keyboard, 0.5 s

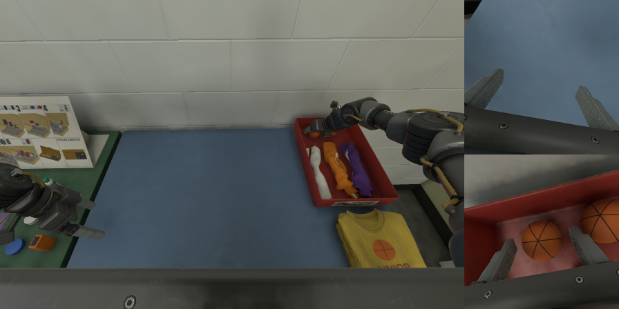R 393 665 612, -6 87 50, 100 5 4, 77. L -378 523 158, 31 95 1, -63 20 75, 105. Base. Head 0 54. Camera 1509, 0 81 58, 100 0 0

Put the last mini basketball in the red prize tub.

R> d3 r49 s28 l1 z3
